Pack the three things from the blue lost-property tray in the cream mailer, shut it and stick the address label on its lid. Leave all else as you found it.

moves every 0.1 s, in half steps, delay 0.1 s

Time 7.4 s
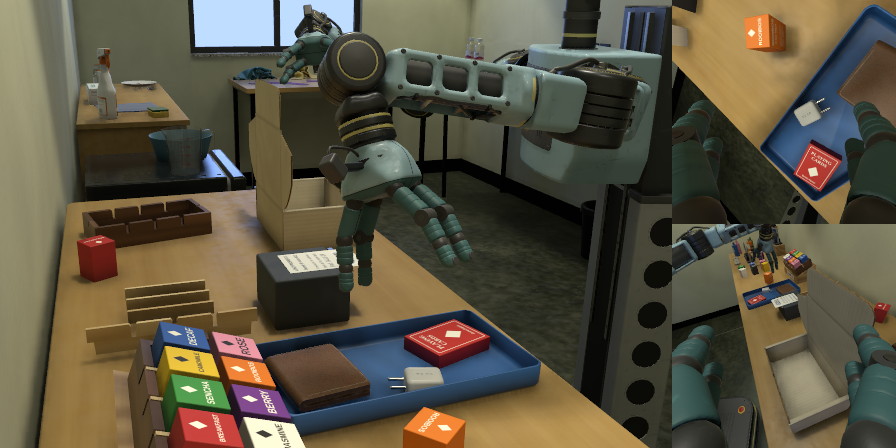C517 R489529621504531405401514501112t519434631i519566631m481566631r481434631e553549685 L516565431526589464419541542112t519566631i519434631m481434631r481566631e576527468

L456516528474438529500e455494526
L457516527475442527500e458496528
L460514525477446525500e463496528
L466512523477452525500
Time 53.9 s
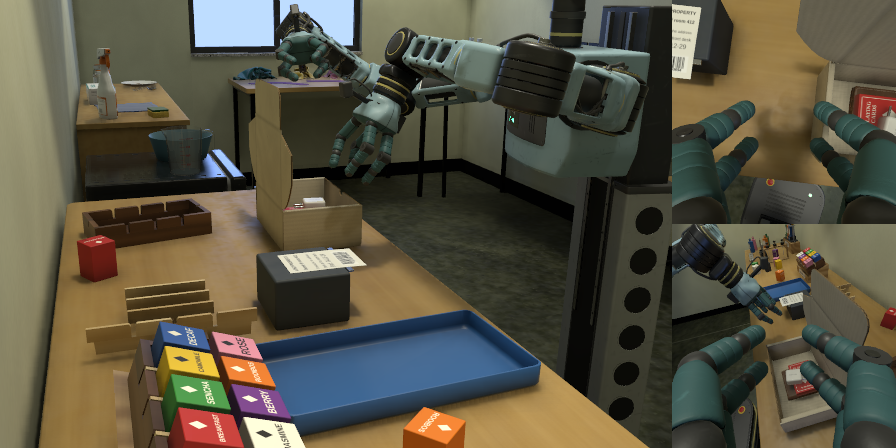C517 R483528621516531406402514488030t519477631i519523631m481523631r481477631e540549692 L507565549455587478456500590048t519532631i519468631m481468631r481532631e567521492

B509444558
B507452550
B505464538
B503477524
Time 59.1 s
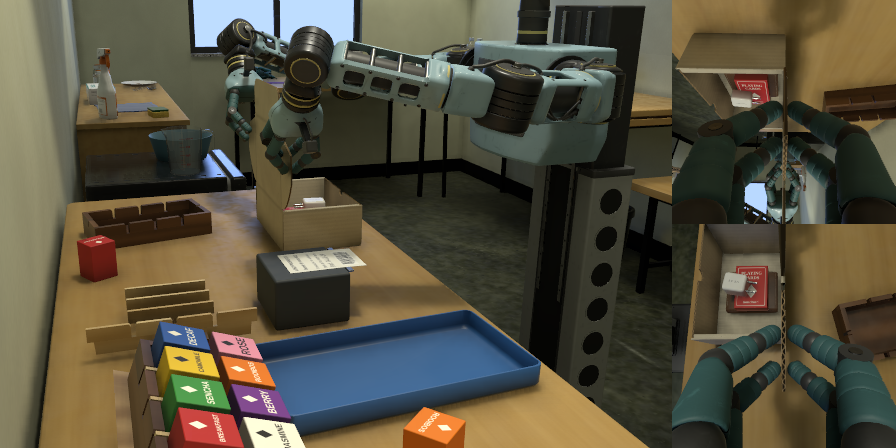C517 R457561615519581445405500468003t519491631i519510631m481510631r481490631e510539683 L480561546481581556405500468001t519509631i519492631m481492632r481510631e566531522

R511498502500520500500t500502499i500497499m500497499r500503499 L509500504500482500500t500496498i500507496m500508496r500493497
R518500505500540500500t500506497i500489495m500490495r500509495 L516500508500462500500t500491495i500514492m500515492r500487493
R527500503500558500500t500511494i500483490m500483490r500516491 L525500513500442500500t500486493i500518489m500520488r500481489
R535498501499574502500t500512493i500481489m500481489r500517490 L529498518500426500500r500482490
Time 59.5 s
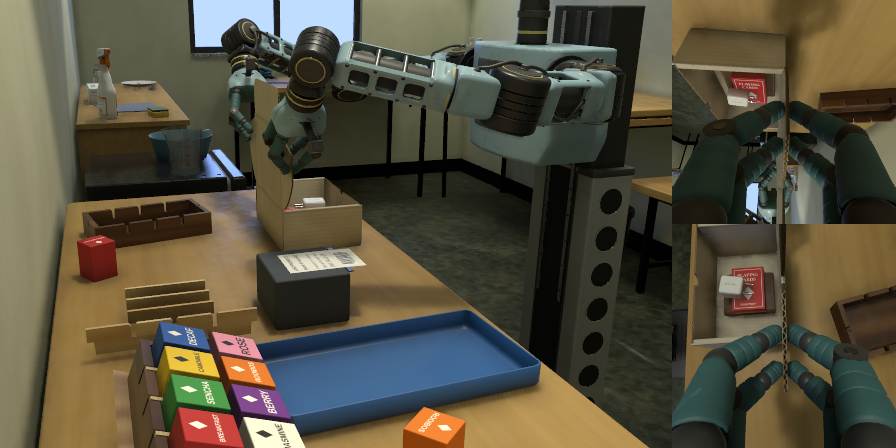C517 R457561615514581443403500477000t519493631i519508631m481508631r481493631e510541687 L480561547477581554408500460000t519509631i519494631m481494631r481508631e569531518

R540498500497584501500 L533498523500416500500i500516491m500519489e577486447
R544498495497590501500i500483491r500515492 L531498529502408501500t500488494r500483491
R543498489498594499500 L528498534502404501500
R541498484498598499500 L523498538503402499500
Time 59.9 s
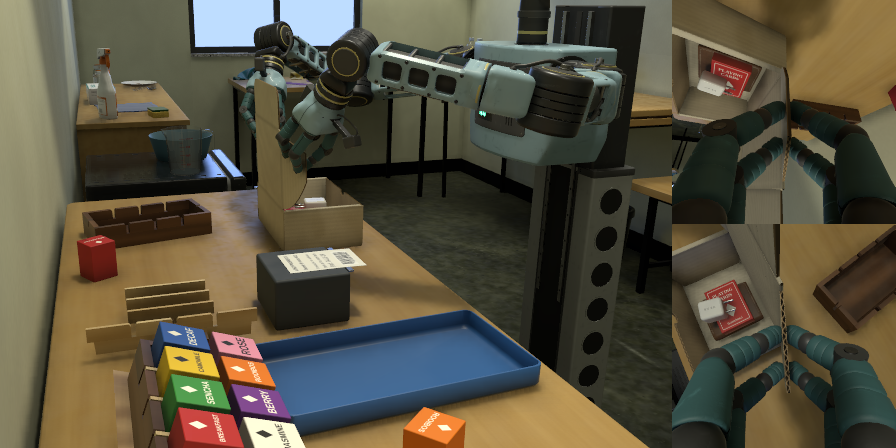C517 R462561615487581443402499521000t518493630i519507630m481508631r481494630e514546701 L484561549456582537434499424000t519509631i519495630m481494631r481507631e582530509

R537498479498598499500 L517498540503402499500
R533498474497598501500 L512498541502404501500
R528498471497594501500 L506498539502406501500
R521498471497584501500 L501498536502416501500
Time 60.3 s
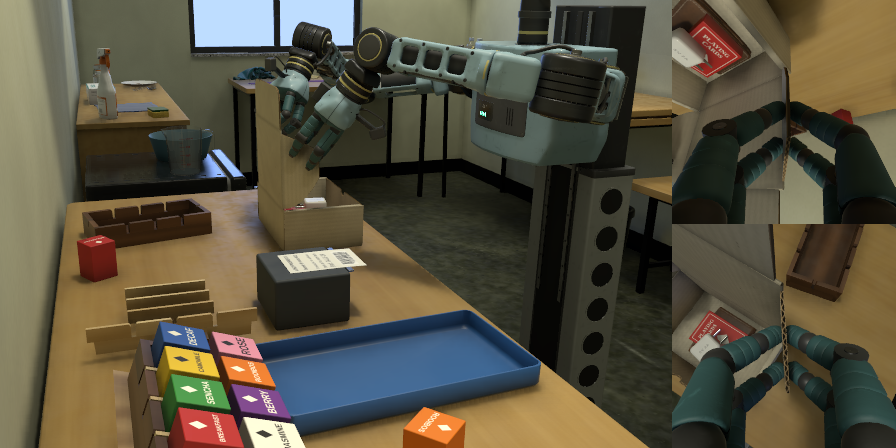C517 R468561613460582458427499568000t518493630i519507630m481508631r481494630e514545702 L487561555443581510483500401000t519509630i519495630m481494631r481507631e583525509

R517498473497570501500 L498498529502428501500
R511496483499548502500 L499498521500452500500
R506496490
L501498506500490500500
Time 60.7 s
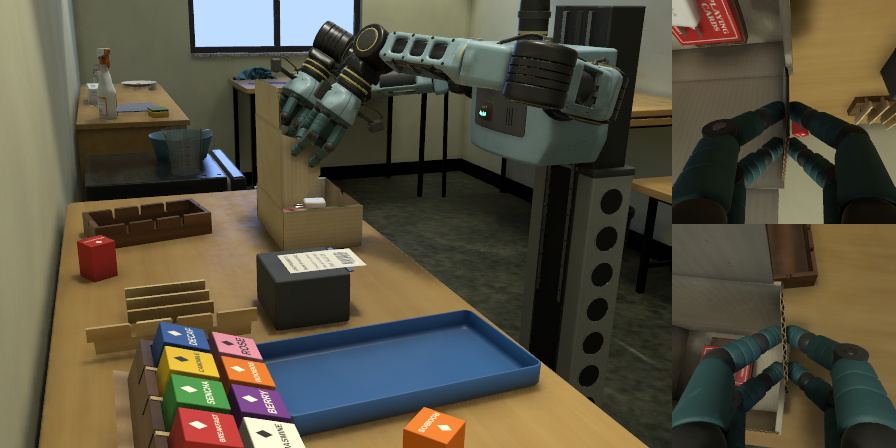C517 R470561609446581477461500592000t518493630i519507630m481508631r481494630e511544692 L487561559443581486524500403000t519508630i519495630m481494631r481508631e575521515

hold
hold
hold
hold
hold
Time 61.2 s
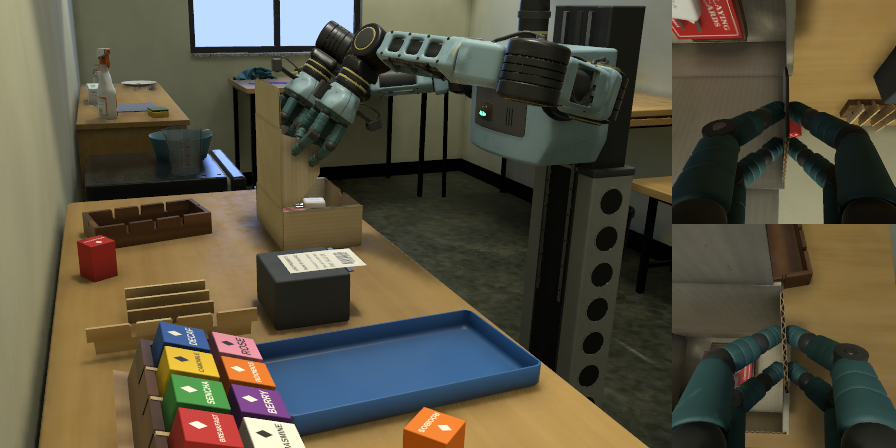C517 R470561609445581480465500594000t518493630i519507630m481508631r481494630e511543691 L487561559444581484528500404000t519508630i519495630m481494631r481508631e573521516

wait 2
R497496508500482500500t500506498i500491496m500490496r500507497 L504498493500518500500t500494498i500508497m500510496r500491496
R495496516500460500500t500499500i500500501m500501500r500501500 L505498484500540500500t500501500i500501500m500499500r500499500e536508471
R488494526500434500500t500498500i500502500m500502500r500498500 L507496474500566500500t500502500i500498500m500498500r500502500e553516458
R487492532498418499500t500496500i500504500m500504500r500496500 L508492465500582500500t500504500i500496500m500496500r500504500e562520455
R485482538498414499500t500494500i500506499m500505500r500493500 L510482462502586501500t500505500i500492500m500492500r500505500
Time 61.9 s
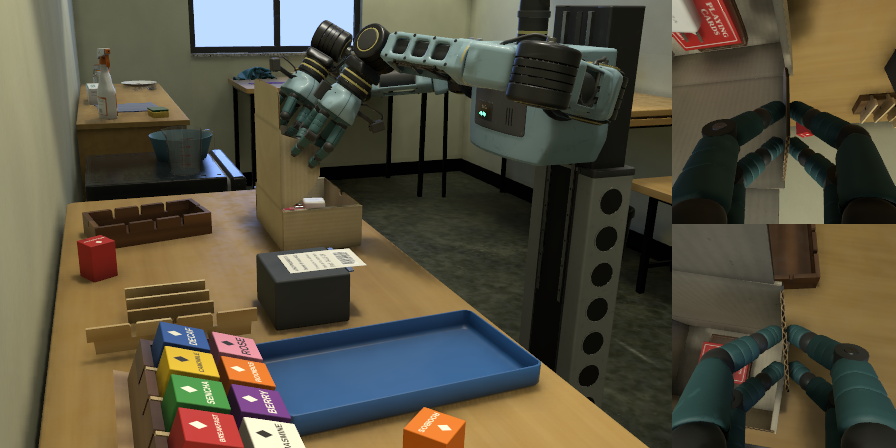C517 R469560611452581468444499583002t518491630i519509631m481511631r481493630e513544699 L487561557442582497505500400002t519511631i519493631m481492631r481510631e580523511

R487470542497420501500m500505499 L514470459501580503500t500506500i500492500m500493500r500505500
R496452547499436502500r500495501 L524450459501564503500r500503500
R507432552502450501500m500501500 L533440460497552505500t500501500
R523404541513460506500m500499500 L528456453479548515500t500498500i500499500
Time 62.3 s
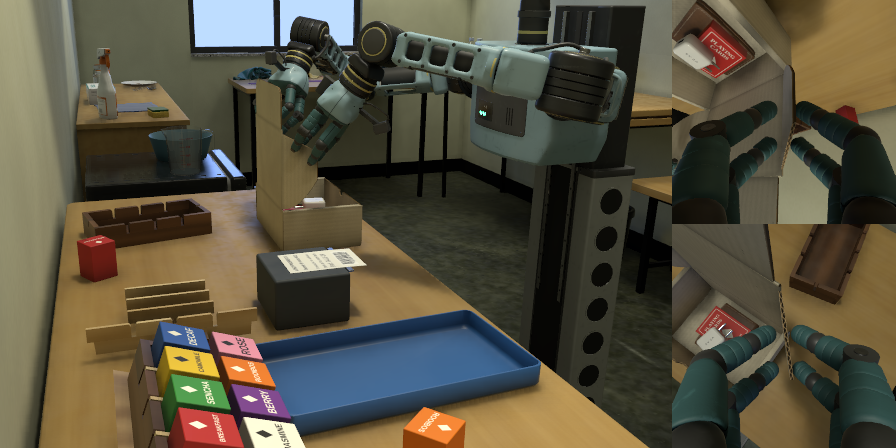C517 R467556617469581450415500552012t518486631i519514631m481516631r481486631e516542707 L490556551446581521464500407015t519517631i519485631m481485631r481515631e589525506

R536382521524462511500 L515482448460552529500
R537372486537458519500 L502504442445556541500
R532378450549452524500t500499501 L494516439439558547500
R519398412556448527500 L487520442438560548500
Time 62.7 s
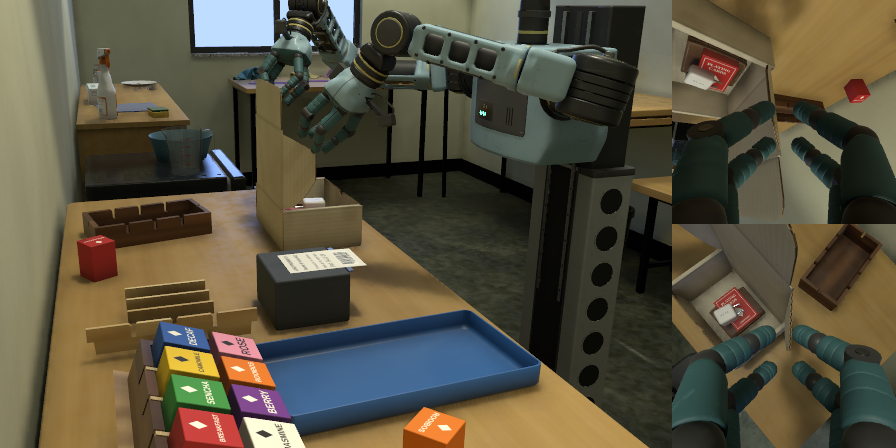C517 R472538620475586455406489531013t518486631i519515631m481515631r481486631e512531699 L492552543440577521441475423014t519515631i519485631m481485631r481515631e596527503

R507418386560446529500e496384333 L479526448438560548500
R495442371557448530500e517390326 L460536462438558548500
R486462367554450530500 L443542478443554544500
R477490373545458526500 L452534493460538533500
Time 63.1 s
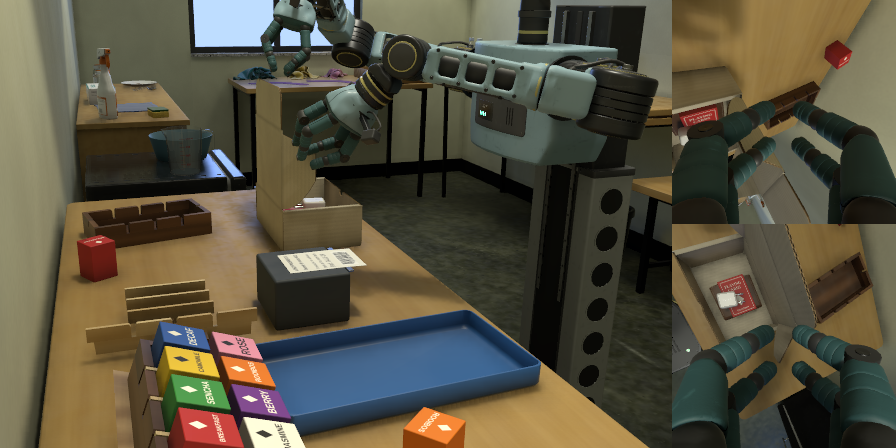C517 R473526605473592473404472499014t518485631i519515631m481515631r481486631e512517679 L488556535428567519433441455014t519515631i519485631m481485631r481515631e600530502

R473510387535466523500 L469520499
R479516422522478517500
L500500504496502502500
R496504488
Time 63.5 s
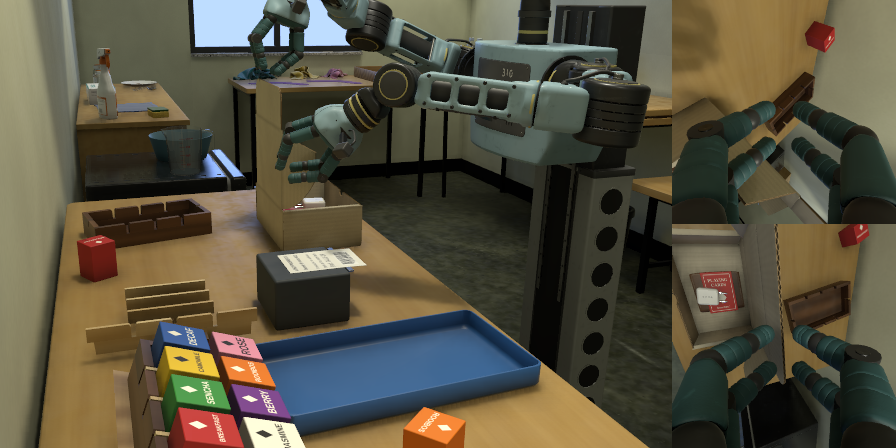C517 R469526585466593488411464471014t518485631i519515631m481515631r481486631e521508652 L481560533423560520437426478014t519515631i519485631m481485631r481515631e598533502

hold
hold
hold
hold
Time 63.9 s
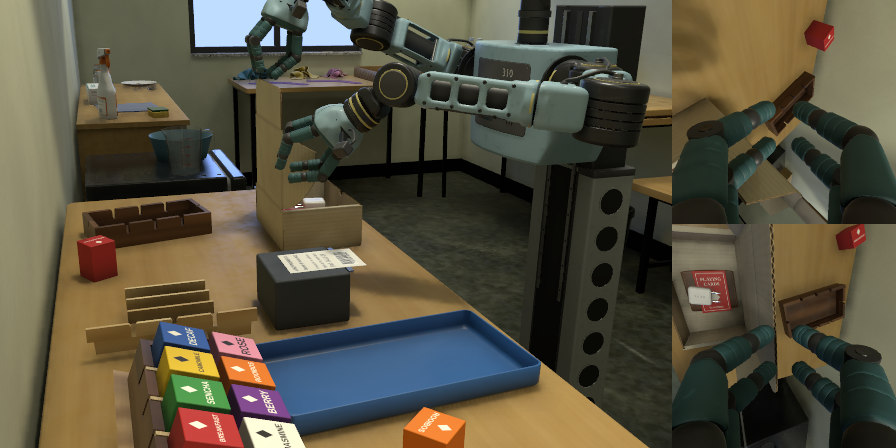C517 R468526584464593488412462470014t518485631i519515631m481515631r481486631e522508651 L481560534423560520437426479014t519515631i519485631m481485631r481515631e598533502

L502498501
R503502507 L501496503
hold
hold
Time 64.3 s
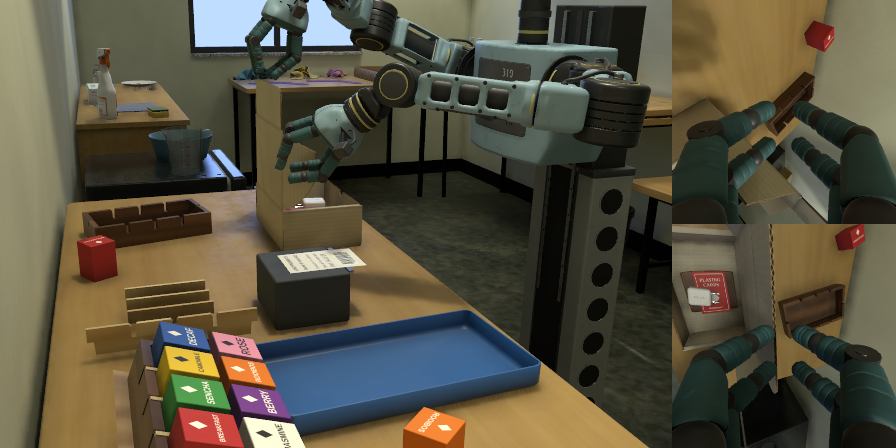C517 R468526584464593488412462470014t518485631i519515631m481515631r481486631e521508651 L481560534423560520437426479014t519515631i519485631m481485631r481515631e598533502

hold
hold
Rt500506500i500496501m500496501r500505500
R504500505 L501498503
R504508505t500506500i500496500m500496500r500505500
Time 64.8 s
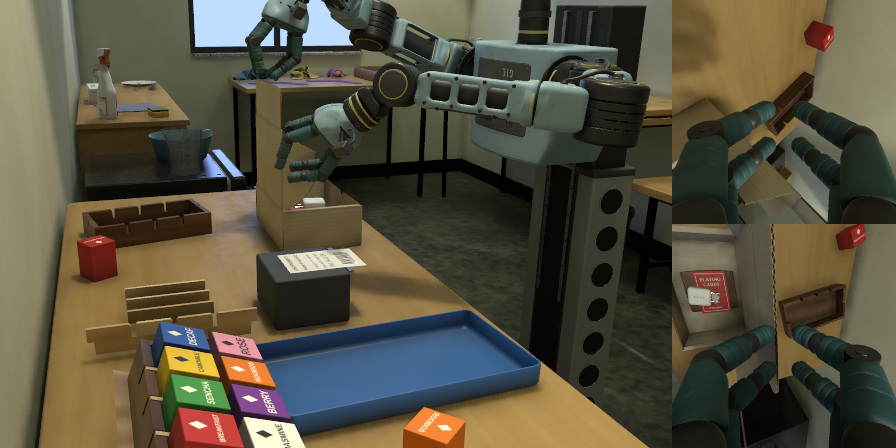C517 R468526584464593488412462470010t518488632i519513631m481513631r481487631e521508652 L481560534423560520437426479014t519515631i519485631m481485631r481515631e598533502

R505518503t500506500i500494500m500494500r500505500
R507522504t500506500i500494500m500494500r500505500
R508522505i500495500m500495500r500505500
R516514508t500505498i500495498m500495498r500505498
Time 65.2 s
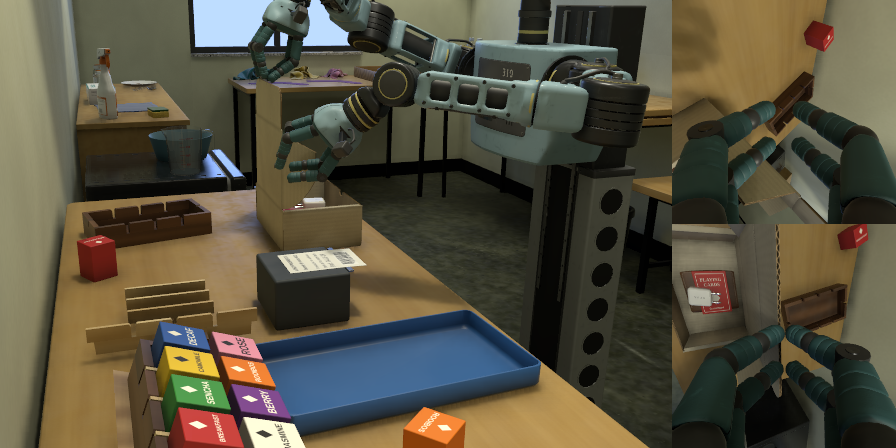C517 R469529584464593488412462470000t518494632i519508632m481508632r481493631e519510654 L481560534423560520437426479014t519515631i519485631m481485631r481515631e598533502

R524510511i500494498m500495498r500506498
R528506511t500507497i500490496m500490496r500510496
R530506512m500490496
R527508513499500502500
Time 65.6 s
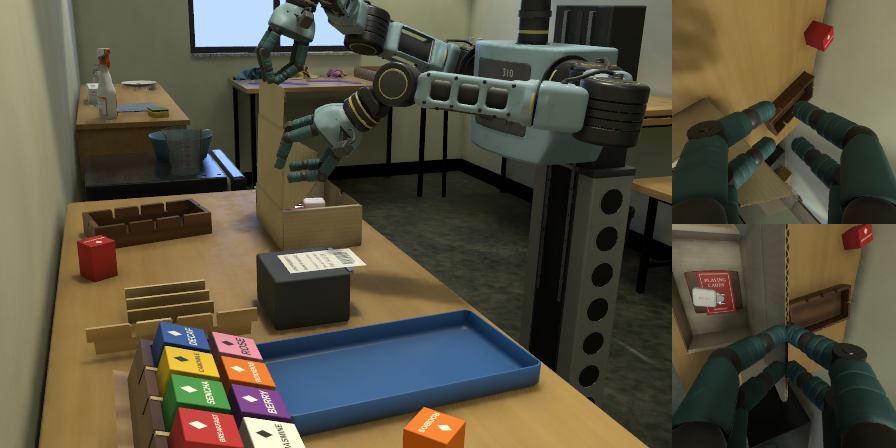C517 R472530585464592488413462470000t518496631i519507631m481507631r481495631e518511657 L481560534423560520437426479014t519515631i519485631m481485631r481515631e598533502

R526512512498500503500
R530518512498500506500
R534524514497500508500
R540532516496500509500
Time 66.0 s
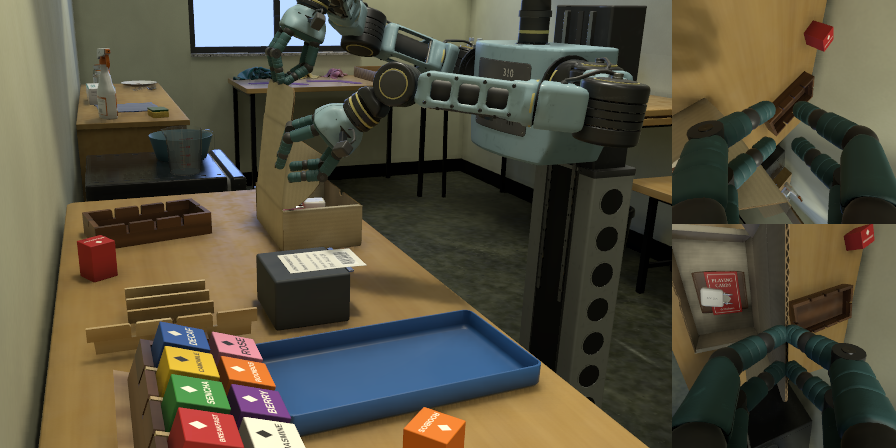C517 R476531587462591487413459471000t518497631i519507632m481507631r481495631e516512661 L481560534423560520437426479014t519515631i519485631m481485631r481515631e597533502

R543542518495500511500
R541554517497500512500
R535564515496502514500
R527572513495502518500
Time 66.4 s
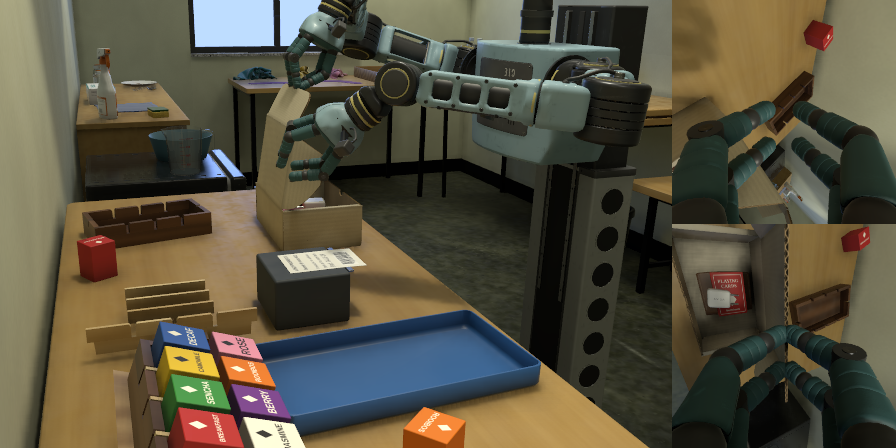C517 R484534589455588484417452472000t518497631i519506631m481506631r481496631e513515669 L482560534423560520437425479014t519515631i519485631m481485631r481515631e597533502

R524568511492500523500
R518568509491500530500
R507568504489500531500
R491568499489500531500
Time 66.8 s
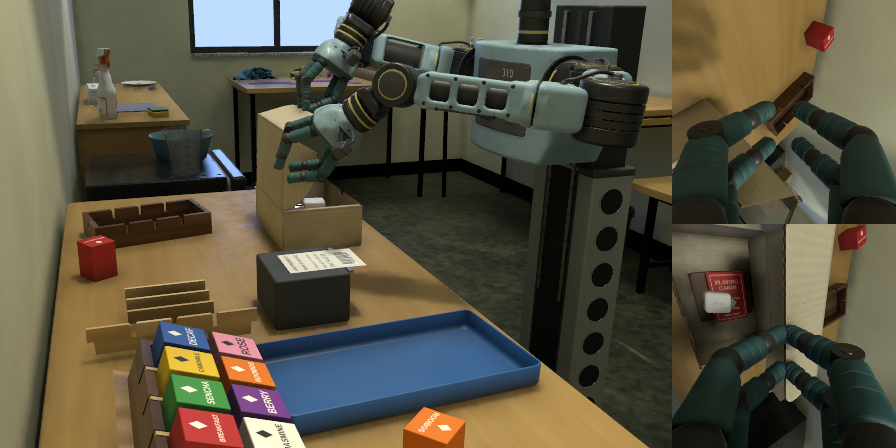C517 R487545591444581482424441474000t518498631i519506631m481505631r481496631e511520675 L481560534423560520437426479014t519515631i519485631m481485631r481515631e597533502

R477566495489500531500
R469560492491500530500
R469550492490500527500t500501499i500496498m500497498r500503498
R489514498495500511500i500495498m500496498r500504498
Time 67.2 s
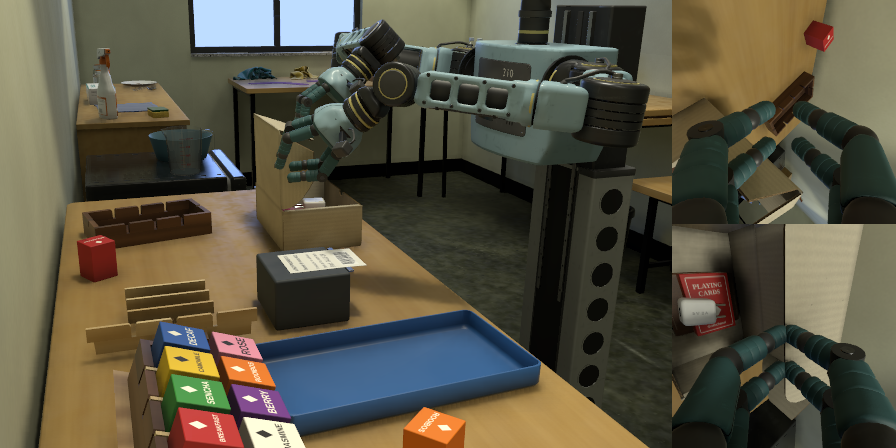C517 R484555590431568477435427478000t518497631i519506632m481505631r481496631e510526677 L481560534423560520437426479014t519515631i519485631m481485631r481515631e597533502

R518478509501498498500t500504498i500492497m500493497r500507497
R554462520503500492500t500507497i500487495m500488495r500511495e501486506
R571466534502498494500t500508496i500486493m500487494r500513494e501492513
R543478566496494495500
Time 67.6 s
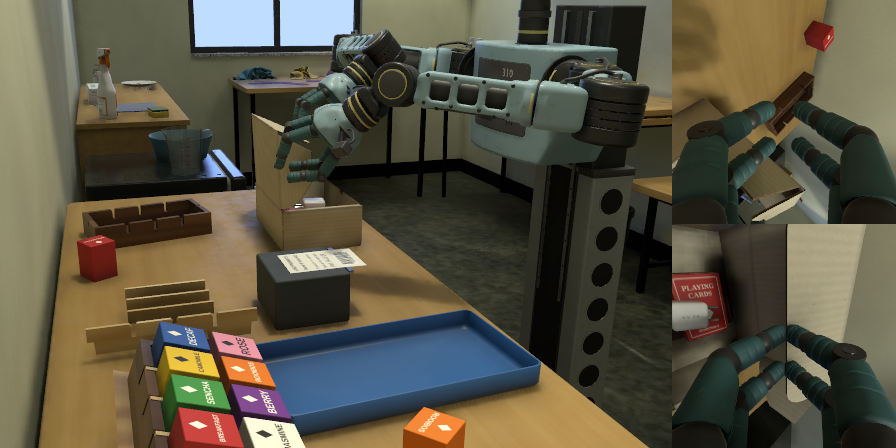C517 R487554591429566476438425479000t518496631i519507632m481506631r481495631e510525679 L481560534423560520437426479014t519515631i519485631m481485631r481515631e597533502

R496486602490486494500t500509497i500488494m500489495r500511495
R458492632485482493500t500502499i500495498m500496498r500504498
R440492645481478493500i500496498 L500498504500500500500
R438492645480478494500t500501498i500496498m500497498r500503498
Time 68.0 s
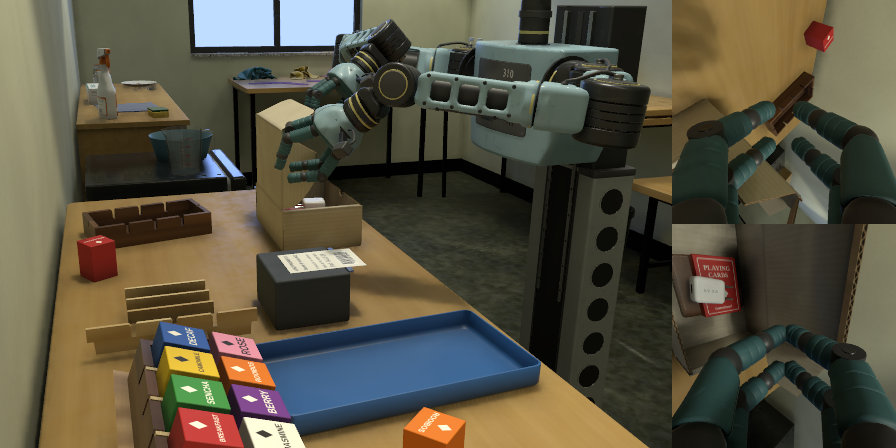C517 R488552603432567469437426478000t518496631i519507632m481506631r481494631e511528695 L481560533423560520437426479014t519515631i519485631m481485631r481515631e597533502

R437490643480478494500i500495498m500496498r500504498
R436492640483478494500t500503498i500494497m500495497r500505497
R432494635483480494500t500503499m500495498
R418504609482480495500
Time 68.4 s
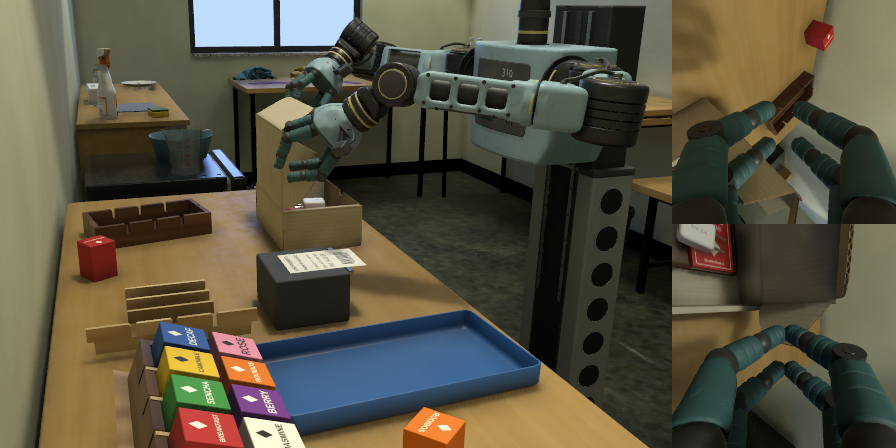C517 R478551625440565453437426478000t518495631i519507632m481507631r481494631e526532724 L481560534423560520437426479014t519515631i519485631m481485631r481515631e598533502

R407514571482480495500i500495498
R403528514485484497500
R411536464489490498500
R421542430496494500500t500502499i500496498m500496498r500504498e432512435
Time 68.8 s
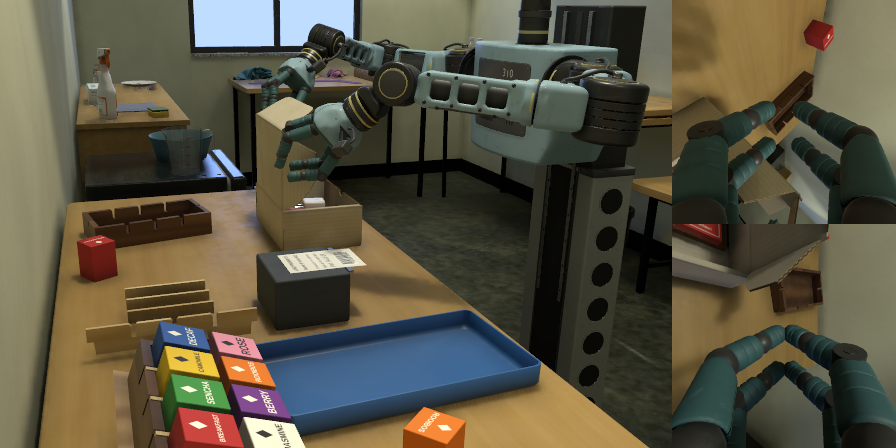C517 R464553639448562441436426478000t518495631i519507631m481507631r481494631e534535733 L481560534423560520437426479014t519515631i519485631m481485631r481515631e597533502

R435540420497496501500e434512429
R456528439 L504498500
hold
R495504485
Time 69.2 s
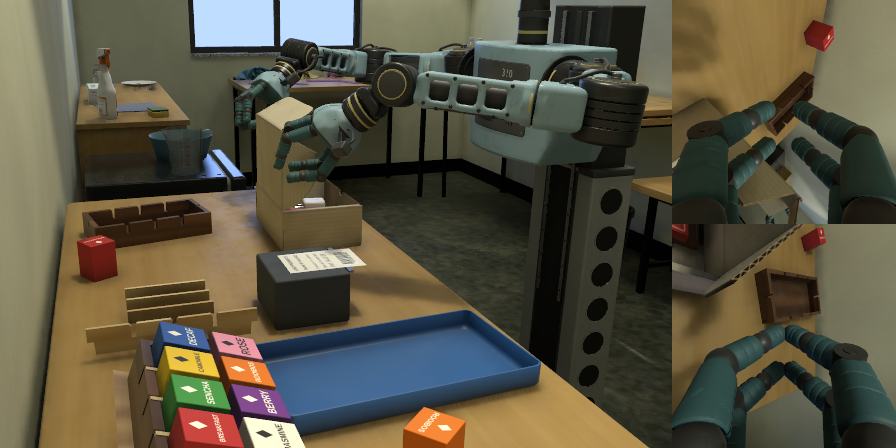C517 R451559627451560437436426478000t518494631i519507631m481507631r481494631e524537722 L481560534423560520436426479014t519515631i519485631m481485631r481515631e598533502

hold
hold
hold
Rr500504498
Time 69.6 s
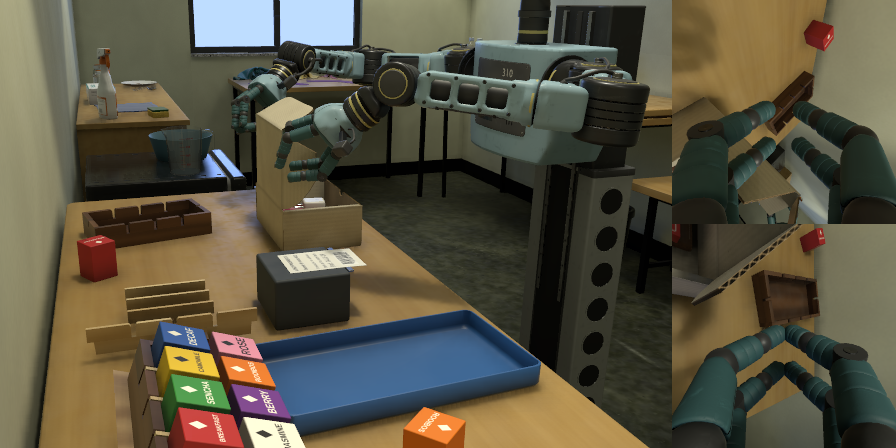C517 R451560626450560437437426478000t518494631i519507631m481507631r481494631e524537722 L481560534423560520437426479014t519515631i519485631m481485631r481515631e598533502

hold
R503498499
Rm500497498
hold
Ri500496498
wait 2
R509498479t500500499i500498498m500498499r500502499 L497498519
R518498461t500495500i500503499m500503500r500496500 L494498539
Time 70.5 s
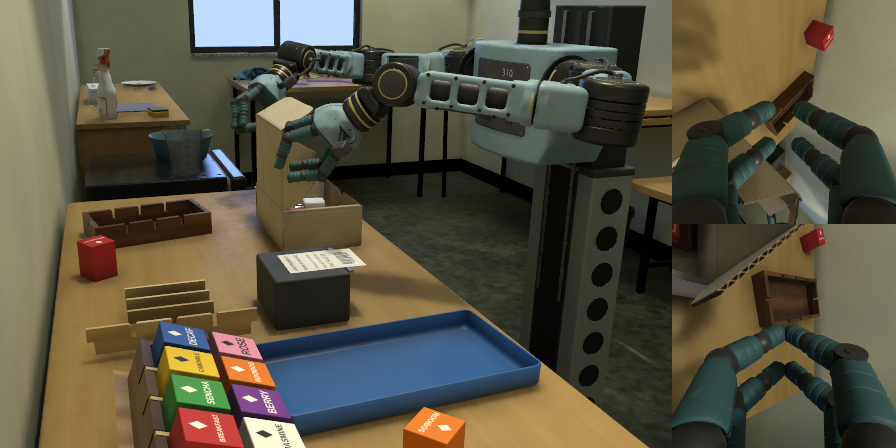C517 R451560626450560437437426478000t518494631i519507631m481507630r481494630e523537721 L481560534423560520437426479014t519515631i519485631m481485631r481515631e598533502

R528500453t500489500i500509500m500509500r500490500 L497498553
R535500461t500489501i500510501m500510501r500489501 L507498552
R540500467 L514498552
R541498469t500498500i500503500r500496500 L515498550e491494503
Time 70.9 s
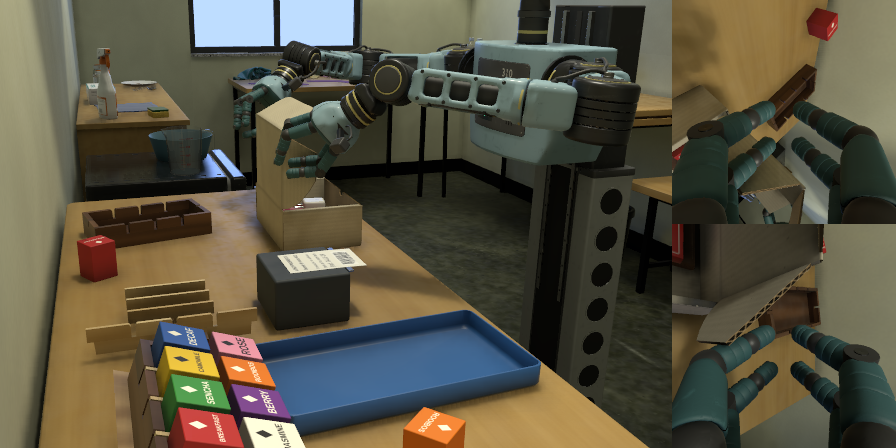C517 R455560619450560438437426478015t518484631i519515631m481515631r481485631e522537719 L481560541423560520437426479014t519515631i519485631m481485631r481515631e595533503

R538498467m500501500r500499500 L510500551e488492504
R532500466t500501500i500499500r500501500 L505500548
R524502470t500502500m500499500 L501504539
R519506479t500502500 L503506528
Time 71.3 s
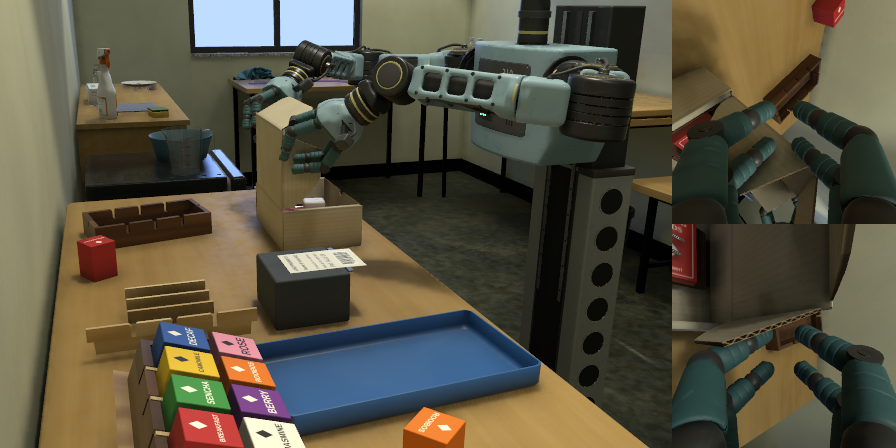C517 R460560614450560437437426478017t518484631i519517631m481517631r481483631e520537717 L482560549423560520437426479014t519515631i519485631m481485631r481515631e593532503

R520508491t501502500 L510508521
R526512500m500499500 L522510517
R541514507i500498500m500499500r500501500 L537514519
R552518512 L550518522m500497501
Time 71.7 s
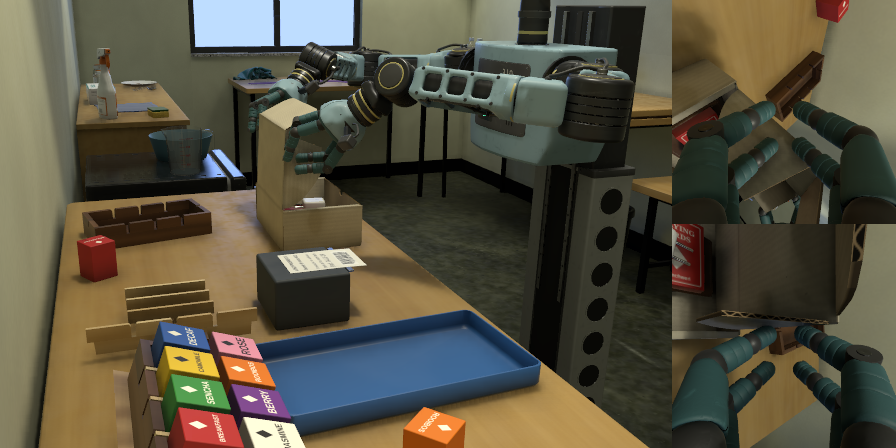C517 R463561613450560438437425479014t518487631i519516631m481516631r481484631e520538717 L484561552422560520437425479014t519515631i519485631m481487630r481515631e593532504

R561524516t501499501 L558524525
R564530515 L561530527m500496501
R564536515t501498501 L559536526m500497501
R561542513i500497499 L558544525m500497501
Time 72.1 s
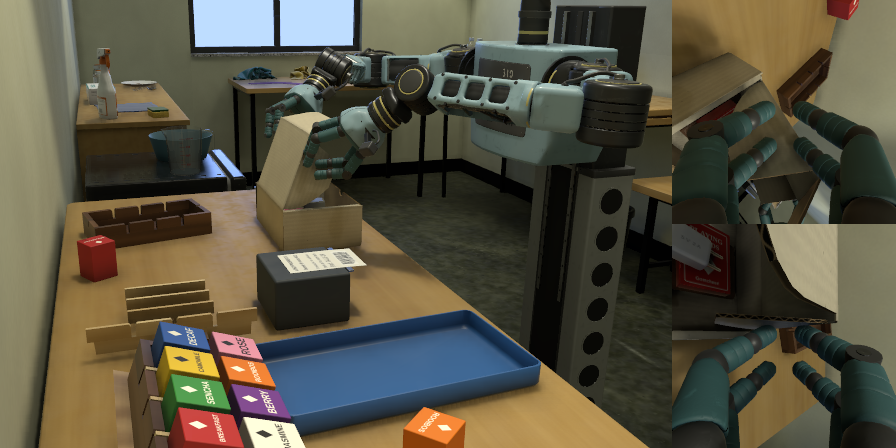C517 R473565616450560438437425479014t519486631i519517631m481515631r481485631e525539723 L494565555422559520437425478014t519515631i519485631m481485631r481517631e600534501

R556550512 L551550524r500497499
R552556512t500499500 L547556523
R544558509i500497500 L540556519r500496499
R536554507 L532554516r500497500
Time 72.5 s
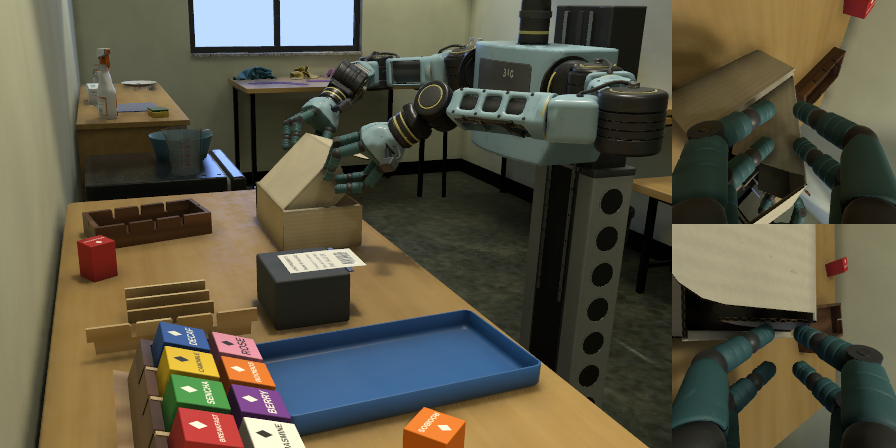C517 R482573619450560437437425479014t519484632i519515630m481515631r481485631e529541727 L502573558422559520437425478014t519515631i519485631m481483632r481516630e605537500

R524540503 L522538514m500501500
Lm500502500
Rt501500499i500499501 L505510508r500499501
Lm500502499
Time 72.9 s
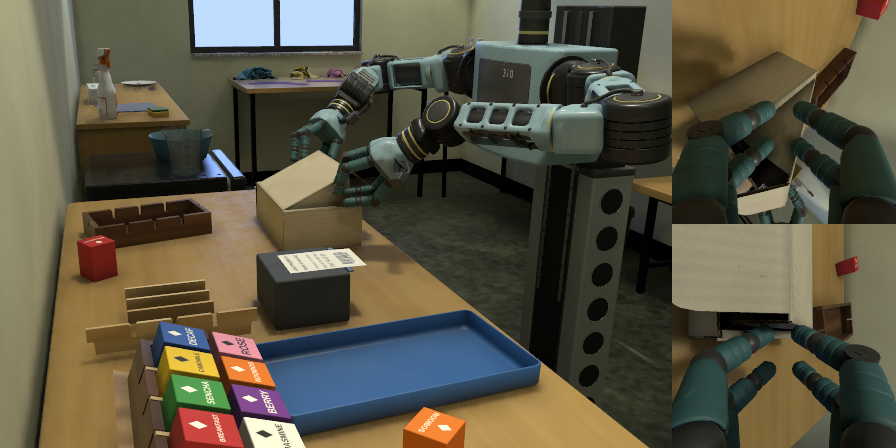C517 R484578620450560437437425479013t518484632i519514630m481515631r481485631e530543728 L505577559422560520437425478014t519515631i519485631m481483632r481514630e607538500

Ri500500501 Lm500503499
Lr500500501
Rt500501500i500501501 Lm500503499
R504498500t500487500i500516501m500512500r500488500 L503498502t500506500i500494500m500496499r500507501
R505494510t500483499i500520500m500514500r500486500 L509494497m500495499r500509501
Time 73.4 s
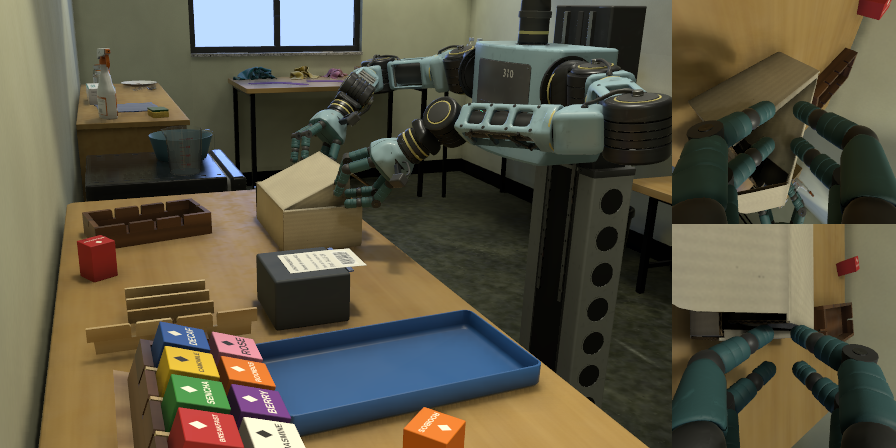C517 R484578620450560438437425479013t519484631i519513631m481516631r481484631e530543729 L505578559422560520437426478014t519515631i519485631m481484631r481514631e607539500

R501492524t500482499i500522500 L516492482m500494499r500509500
R493492541t500488500i500513500 L518494464m500494500r500506500
R489468543502502497500t500498501i500501500m500502500 L526498434497502508500m500496501r500501500
R491422532508504491500t500504501i500496500 L535504397496506521500m500499501r500499500
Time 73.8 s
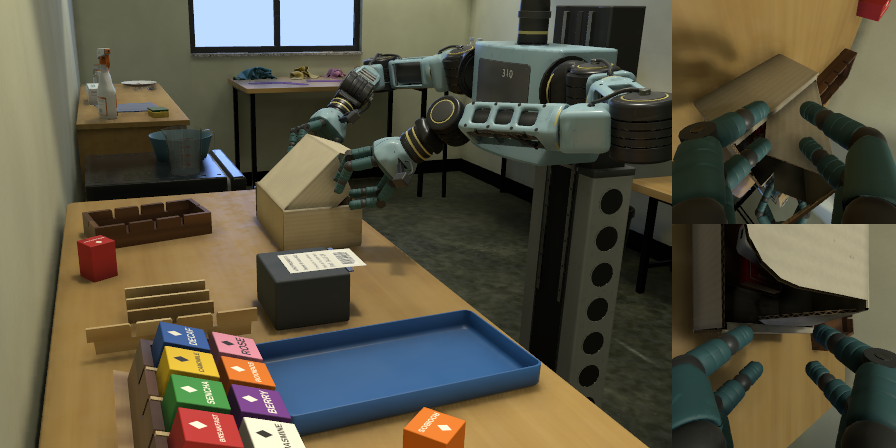C517 R484577623450560437437426479052t519466630i519533631m481528631r481472631e533541731 L507577557423560520437426479025t519521631i519479631m481479630r481523631e610538500

R495386516514506485500t500506501e483458489 L542508375495508530500e592496502
R500378504515504484500t500504500 L543508373496510533500m500501500r500498499
R503386499514504485500 L539508387495508530500m500501500
R502400497513504487500 L535508401497508527500r500499500
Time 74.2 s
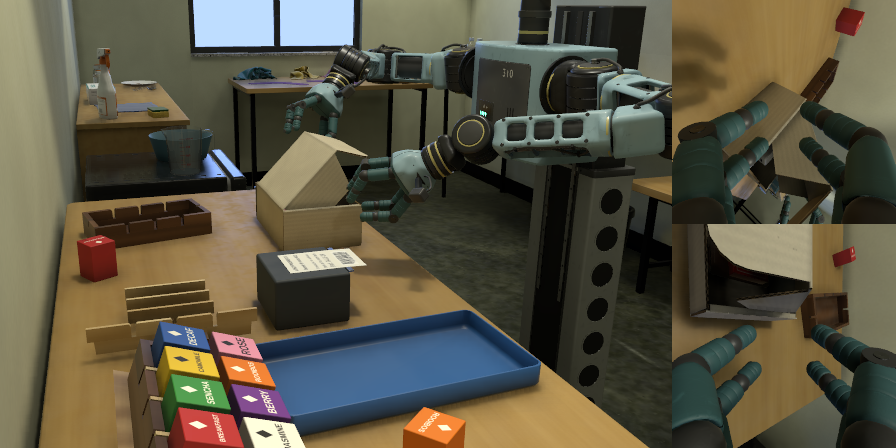C517 R483561627453568443431432476044t519470631i519530631m481529631r481471631e531534730 L513578537416549523447417483026t519521631i519479631m481478631r481522631e632536501

R503418488513504487500 L528506416495506523500
R505436477512504489500 L524502422496502521500
R508448469510506488500 L519502429495502518500
R508452465510506488500 L519502436495502518500
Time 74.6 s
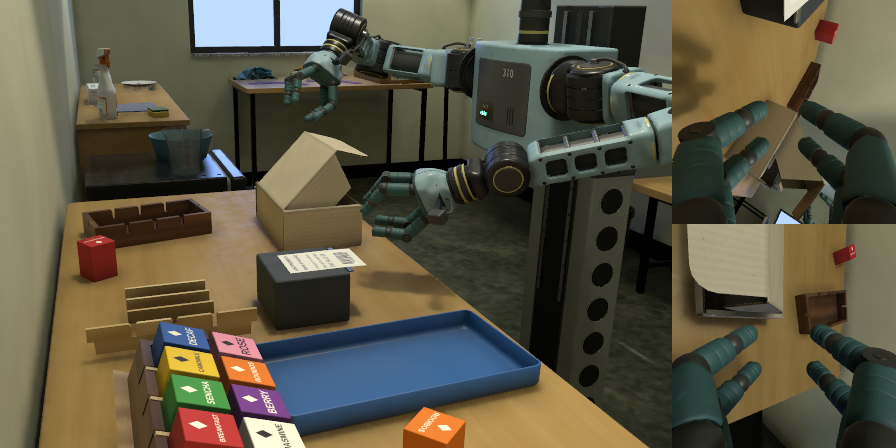C517 R483549625457574448426438473043t519471631i519530631m481529631r481471631e526531724 L517579525412539525456411486026t519521631i519479631m481478631r481521631e639536503

R509452463510506488500 L518504443498504518500
R511462445513506487500 L508516443497506519500e506536506
R515472424515506484500 L494534444498508522500e477528495
R518482402518506483500 L485544443497508524500e453500481
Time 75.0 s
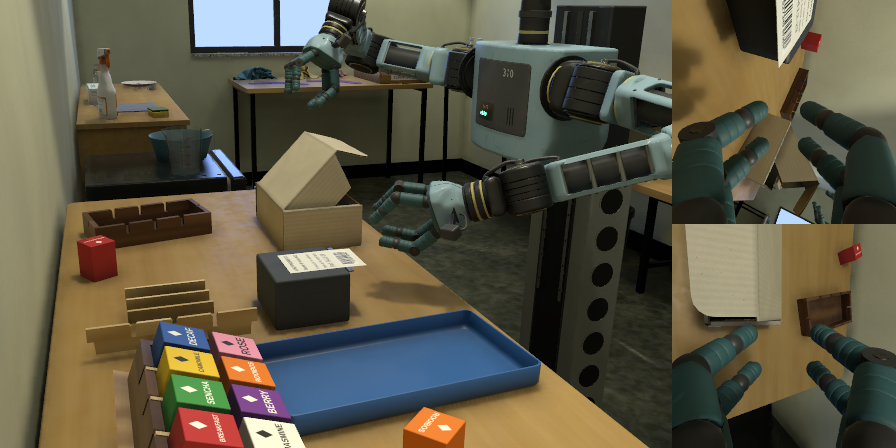C517 R484542619461580454421445472043t519471631i519530631m481529631r481471631e519526714 L520580515409531526465407488026t519521631i519479631m481479631r481521631e643541505

R522488381519508481500 L485536453496504521500e451486480
R526492367520508480500
R534498362520508480500
R537502372516508482500 L501498498
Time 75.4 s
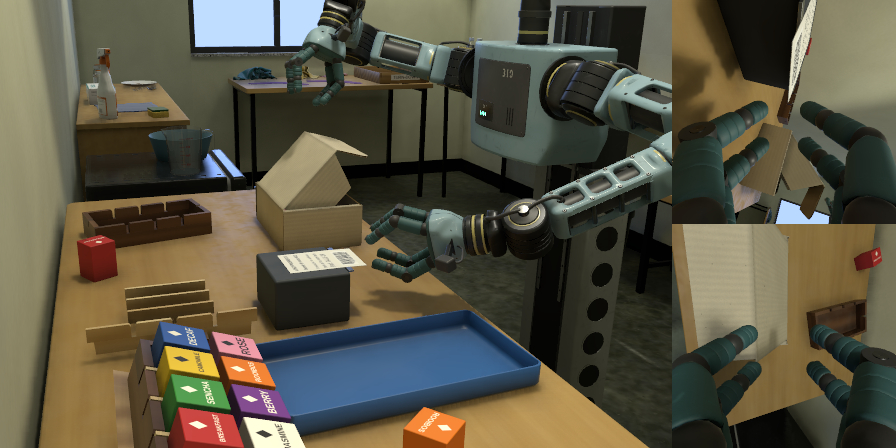C517 R487540601469588465415458470043t519471631i519530631m481529631r481471631e512519692 L517586507407521529475404491026t519521631i519479631m481479631r481521631e637540503

R531504408512506489500
R518504450
hold
hold
